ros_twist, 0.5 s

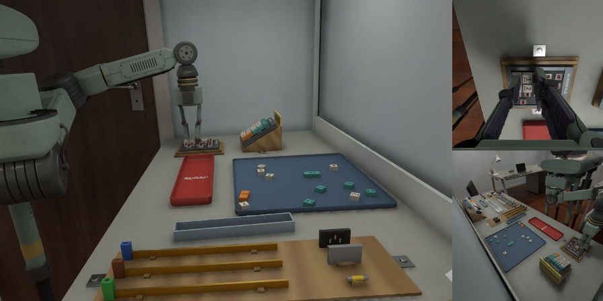R 511 429 54, 0 0 -100, 100 -7 0, 23. Base. Camera 561 -579 288, 5 96 -29, 100 -7 -6

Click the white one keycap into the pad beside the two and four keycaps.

twist: {linear: {x: 0.000, y: 0.001, z: 0.000}, angular: {x: 0.00, y: 0.00, z: 0.00}}
gripper: {position: 0.009}
cmd_vel: {linear: {x: 0.000, y: 0.000}, angular: {z: 0.000}}
